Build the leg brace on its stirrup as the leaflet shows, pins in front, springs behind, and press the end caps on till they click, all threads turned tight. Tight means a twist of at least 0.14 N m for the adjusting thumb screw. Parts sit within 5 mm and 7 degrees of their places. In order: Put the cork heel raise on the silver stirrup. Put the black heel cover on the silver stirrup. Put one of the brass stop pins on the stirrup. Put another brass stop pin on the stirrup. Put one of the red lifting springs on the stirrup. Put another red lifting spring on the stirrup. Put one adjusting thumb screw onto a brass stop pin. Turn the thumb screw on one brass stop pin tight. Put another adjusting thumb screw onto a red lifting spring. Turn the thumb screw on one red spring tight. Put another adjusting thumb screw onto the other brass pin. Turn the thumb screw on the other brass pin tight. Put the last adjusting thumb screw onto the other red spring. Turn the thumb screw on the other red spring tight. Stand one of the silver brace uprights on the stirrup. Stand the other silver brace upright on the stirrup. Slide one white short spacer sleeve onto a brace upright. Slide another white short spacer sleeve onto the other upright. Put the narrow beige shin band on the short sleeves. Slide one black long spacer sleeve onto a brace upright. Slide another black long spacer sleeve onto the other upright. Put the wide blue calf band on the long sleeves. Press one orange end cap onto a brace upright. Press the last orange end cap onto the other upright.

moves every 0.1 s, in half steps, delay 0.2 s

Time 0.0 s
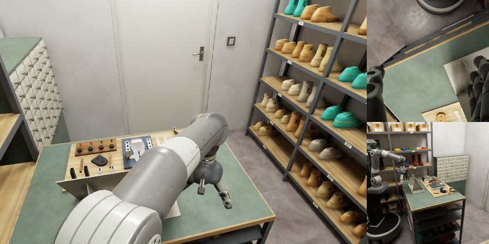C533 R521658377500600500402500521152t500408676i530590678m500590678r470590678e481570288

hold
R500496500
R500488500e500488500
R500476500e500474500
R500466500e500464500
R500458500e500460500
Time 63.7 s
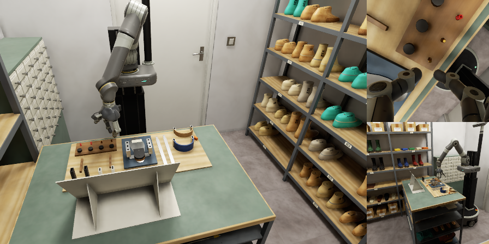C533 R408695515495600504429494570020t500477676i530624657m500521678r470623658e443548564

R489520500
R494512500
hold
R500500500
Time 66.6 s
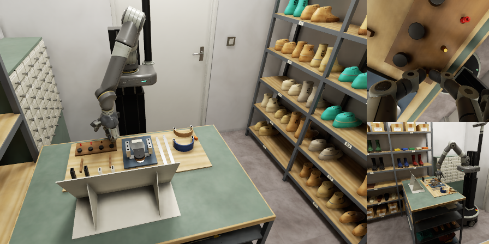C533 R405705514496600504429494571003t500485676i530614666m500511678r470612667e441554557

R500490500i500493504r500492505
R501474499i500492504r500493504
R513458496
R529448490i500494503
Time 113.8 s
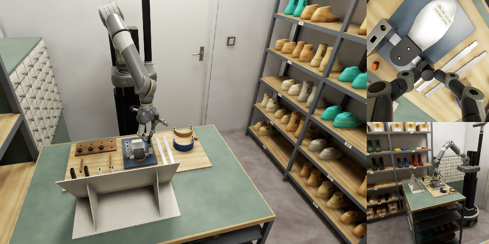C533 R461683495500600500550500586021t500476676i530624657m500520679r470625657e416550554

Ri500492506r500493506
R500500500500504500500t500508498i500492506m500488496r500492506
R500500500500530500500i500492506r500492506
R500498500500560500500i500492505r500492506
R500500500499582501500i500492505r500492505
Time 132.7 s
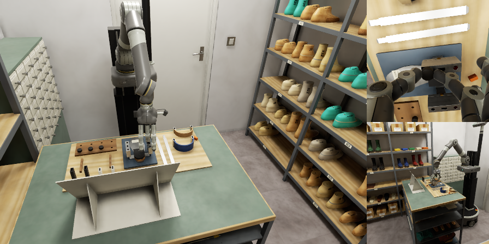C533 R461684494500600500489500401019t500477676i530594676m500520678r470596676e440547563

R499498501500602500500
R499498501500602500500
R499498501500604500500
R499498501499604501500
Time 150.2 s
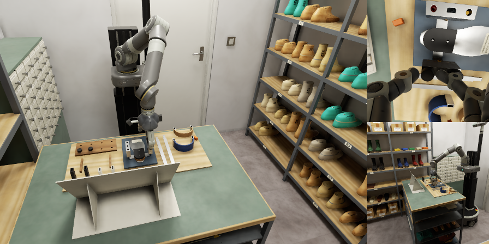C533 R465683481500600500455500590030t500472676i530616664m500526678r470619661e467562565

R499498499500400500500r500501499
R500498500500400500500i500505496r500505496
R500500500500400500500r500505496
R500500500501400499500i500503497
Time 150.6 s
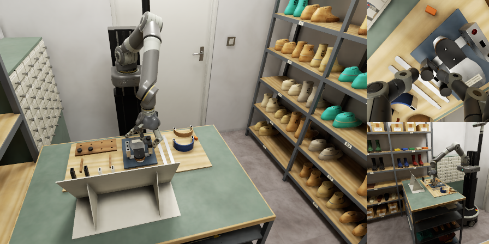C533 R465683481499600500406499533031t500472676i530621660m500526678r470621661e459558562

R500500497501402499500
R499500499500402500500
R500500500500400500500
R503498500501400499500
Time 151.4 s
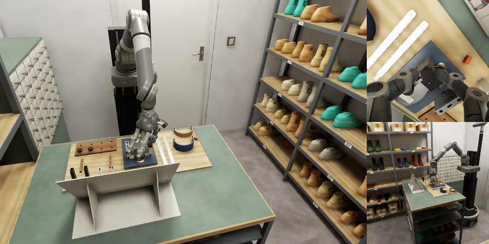C533 R465683480500600500466500406031t500472676i530625657m500526678r470623658e443555556

R500500500501400499500
R501500501501400499500
R500500500500400500500
R500500500500402500500
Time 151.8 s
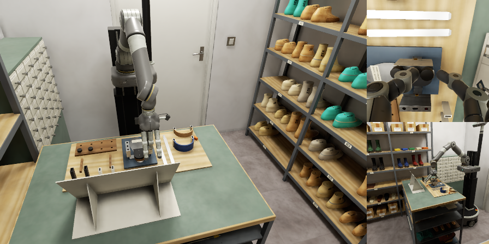C533 R465683480500600500542500409031t500472676i530625657m500526678r470623658e436555554

R501500501500402500500
R499500501500400500500
R499500501500400500500
R500500500500400500500
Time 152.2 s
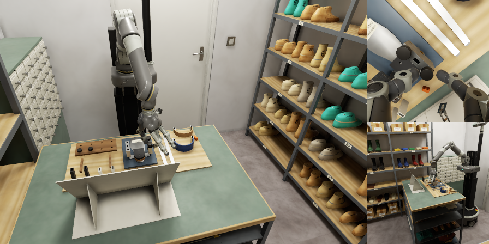C533 R466683481500600500593500464031t500472676i530625657m500526678r470623658e429555551

R500500500500400500500
R499500501500402500500
R500500503500404500500
R501500501500414500500
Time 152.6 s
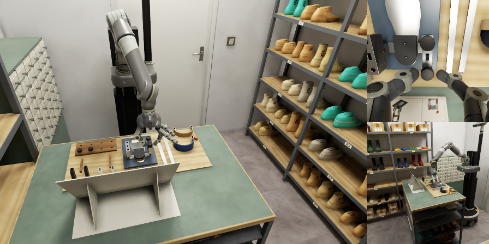C533 R465683481500600500591500540031t500472676i530625657m500526678r470623658e422557549

R500500500501430501500
R500500500500460500500
R500500500500488500500
hold
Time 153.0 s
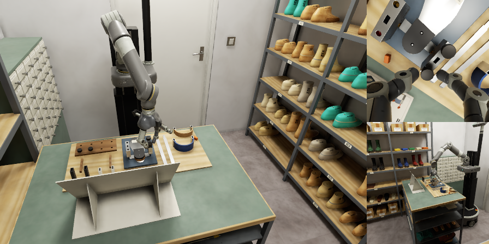C533 R465683481500600500553500585031t500472676i530625657m500526678r470623658e418558547

Rt500504500m500496500
Rm500495500
Rt500504500m500495500
Rt500504500m500495500
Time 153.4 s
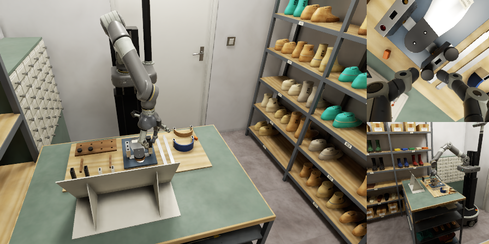C533 R465683481500600500551500586028t500473676i530625657m500524678r470623658e418558547

Rt500504500m500495500
Rt500501500m500497499
Rt500503498i500496503m500493497r500499501
Rt500506497i500493506m500489495r500495504
R500500500500504500500t500507497i500493506r500491507
R500500500500530500500t500507498i500492506m500489496r500491507
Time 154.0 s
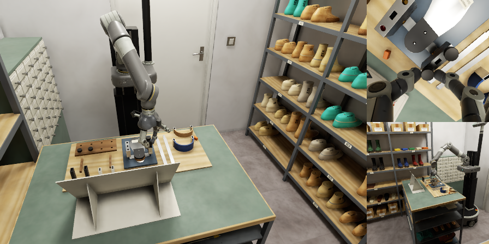C533 R465683481500600500551500586021t500476676i530623658m500520678r470623659e418558547

R500498500500560500500t500507498i500492506r500492506
R501498499500582500500i500492506r500492505
R501500499500594500500i500492505r500492505
R500498500500598500500i500492505r500492505
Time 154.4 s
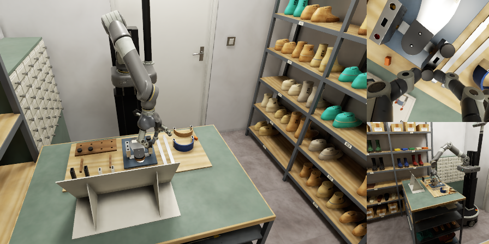C533 R465684481500600500576500566020t500477675i530614666m500519678r470613667e422557548

R500498500500600500500i500492505r500492505
R500500500500600500500i500492505r500492504
R500498500499600501500i500492504
R500498500499600501500
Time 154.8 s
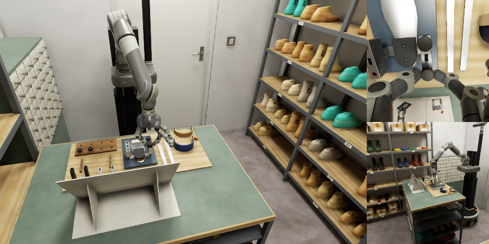C533 R465684481500600501600500495020t500477675i530604672m500520678r470603673e428556551

R500500500500600500500i500496502r500496502
R499500499500600500500i500496502r500496502
R499498499500600500500
R500498500500600500500
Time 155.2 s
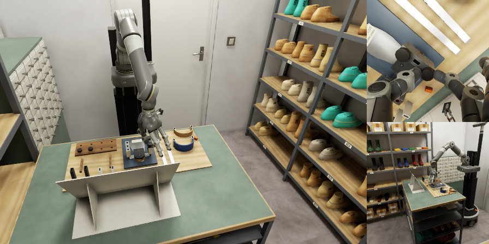C533 R465684481500600500567500426020t500477675i530597675m500519678r470597675e435555553

R500500500500600500500
R500500500499600501500
R500500500499600501500
R500500500500600500500
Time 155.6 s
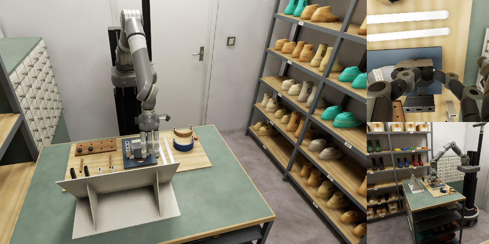C533 R465684481500600501496501400020t500476675i530595677m500519678r470595676e442555556

R499500501500600500500
R500500500500600500500
R500500500499600501500
R500500500499600501500
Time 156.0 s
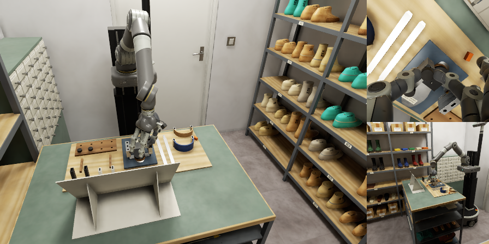C533 R465684481500600501427500432020t500477675i530595677m500519678r470595676e449556558

R500500500500600500500e528506512
R500500500500600500500
R500500500500600500500
R500500500499600501500
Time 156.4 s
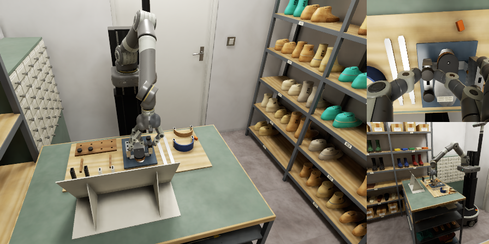C533 R465684481500600501400500503020t500477675i530595677m500520678r470595676e457558561

R500500500499600501500
R500500500500600500500
R500500500500598500500
R500500500500586500500
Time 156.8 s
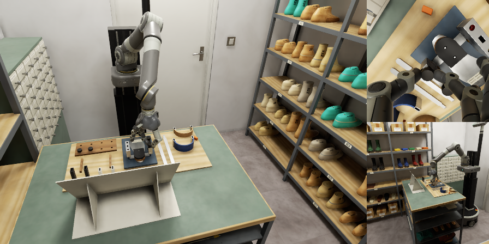C533 R465684481500600500431500572020t500477675i530595677m500520678r470595676e465561564

R500500500500570500500
R500500500500540500500
hold
R500500500500502500500
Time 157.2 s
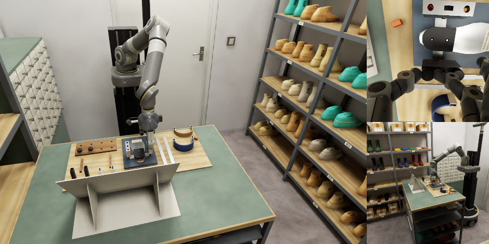C533 R465684481500600500484500599020t500477675i530595677m500520678r470595676e471565566

hold
hold
Rt500505498m500492497
Rt500502499m500497499
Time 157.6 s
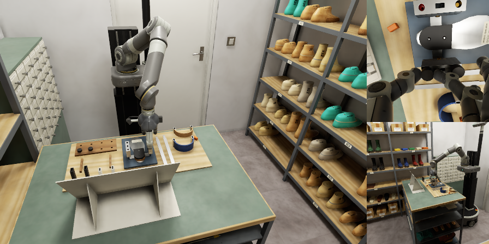C533 R465684481500600500486500599021t500476675i530595677m500520678r470595676e471565566

Rt500499500m500501500
Rt500498500m500502500
Rt500496500m500503500
Rm500503500
hold
Ri500514493m500502500r500513493
R500498500500494500500i500517491m500502500r500519489
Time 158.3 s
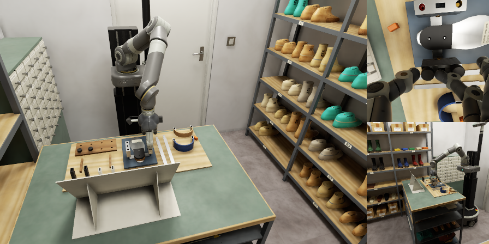C533 R465684481500600500486500599028t500473675i530595677m500524678r470595676e471565566

R499498501500470500500i500517490r500520488
R497500500500442500500i500514490r500517488
R499500499500418500500i500512491r500512491
R499500499500404500500i500511491r500509493
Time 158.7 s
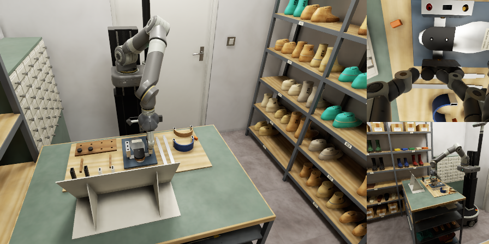C533 R465684481500600500464500593030t500472675i530613667m500526678r470615664e468563565

R500500500500400500500
R500498500500400500500i500504496r500502498
R500498500500400500500
R500500500500400500500
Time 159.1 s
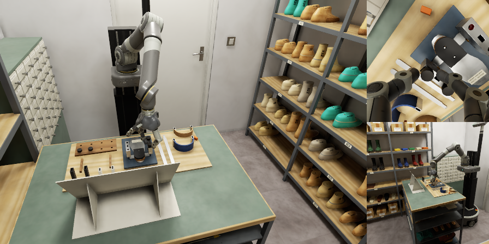C533 R465684481500600500409500542030t500472675i530623658m500526678r470624657e460559562

R500500500500402500500r500504497
R500498497501402499500
R500500500501400499500r500504496
R500500500500400500500r500501499
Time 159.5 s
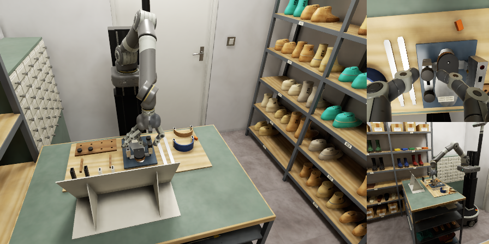C533 R465684481500600500406500467030t500472675i530624657m500526678r470624658e452557560

R500498500500400500500
R500498500501400499500
R500500500501400499500
R500500500500400500500
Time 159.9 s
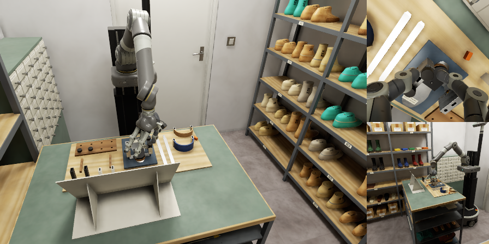C533 R465684481500600500457500410030t500472675i530624657m500526678r470625657e445555557

R500500500500402500500
R500500500500402500500
R500500500500400500500
R500500500500400500500
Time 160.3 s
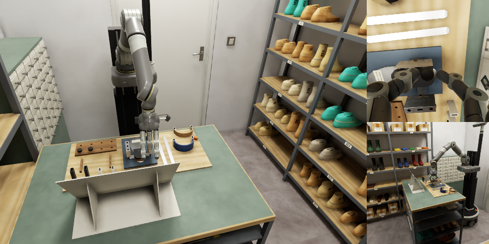C533 R465684481500600500532500405030t500472675i530624657m500526678r470625657e437555554

R501500501501400499500
R501500501501400499500
R500500500500402500500
R499500501500402500500
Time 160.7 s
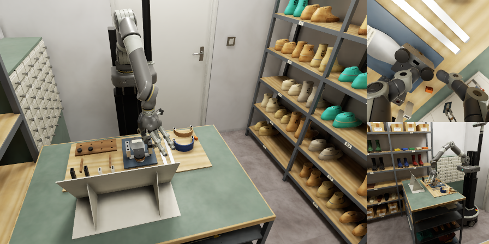C533 R465684481500600500590500456030t500472675i530624657m500526678r470625657e430555552

R499500501500400500500
R500500500500400500500
R500500500500400500500
R500500500500402500500
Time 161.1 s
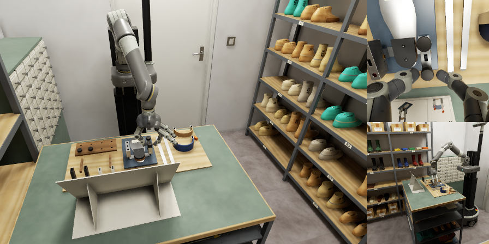C533 R465684481500600500595500531030t500472675i530624657m500526678r470625657e424556549

R499500501500414500500
R500500500500430500500
R500500500500460500500
hold
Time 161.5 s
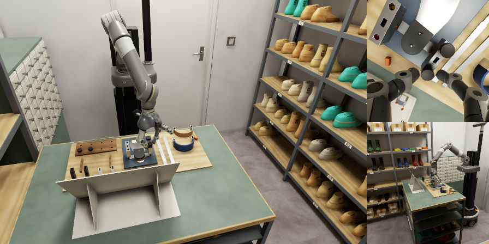C533 R465684481500600500555500583030t500472675i530624657m500526678r470625657e418558547

hold
Rt500503500m500496500
Rt500509500m500495500
Rt500504500
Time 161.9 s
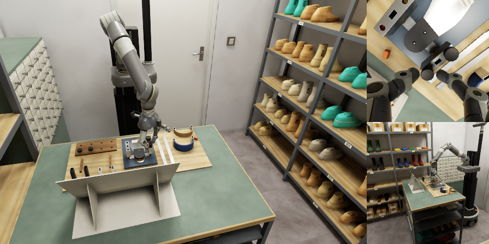C533 R465684481500600500551500586029t500473675i530624657m500525678r470625657e418558547

Rt500504500m500495500
Rt500498500m500499500
Rt500503499i500499501m500496498r500499501
Rt500506498i500496504m500492497r500494505
Rt500509497i500493506m500489496r500493506
R500500500500504500500i500492506r500493506
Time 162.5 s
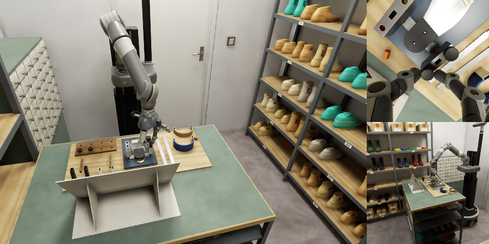C533 R465684481500600500551500586021t500476676i530623658m500520678r470624658e418558547

R500500500500530500500i500492506r500492506
R500500500500560500500i500492506r500492506
R500500500500582500500t500507498i500492505r500492506
R500500500500594500500i500492505r500492505
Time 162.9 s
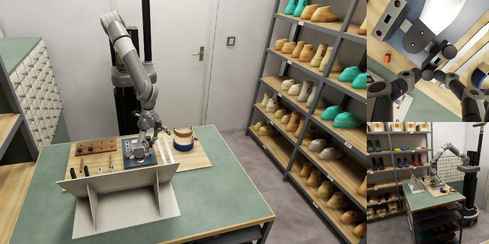C533 R465684481500600500570500571020t500477675i530614665m500520677r470614666e420558548

R500500500500598500500i500492505r500492505
R501500499500600500500i500492505r500493504
R501498499500600500500i500492505r500493504
R500498500500600500500i500491504r500494503
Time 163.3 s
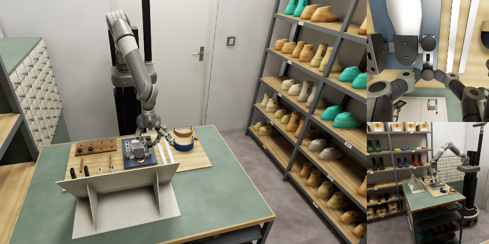C533 R465684481500600500600500505019t500477675i530605671m500520677r470605671e426556550

R500500500500600500500
R501500499500600500500i500495502r500496502
R501500499500600500500r500496502
R500500500500600500500
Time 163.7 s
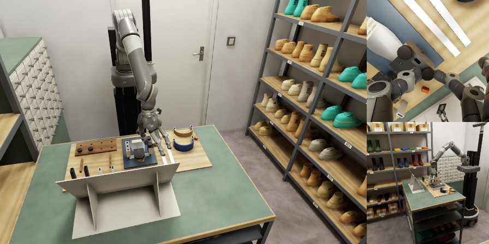C533 R465684481500600500574500433020t500477675i530596675m500520677r470599674e433555552

R500500500500600500500
R500498500500600500500
R500498500500600500500
R500500500500600500500
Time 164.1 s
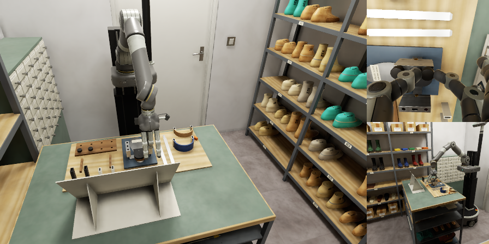C533 R465684481500600500506500400020t500477675i530595676m500520677r470596676e440555555

R500500500499600501500
R500498500499600501500
R500498500500600500500e527506508
R499500499500600500500
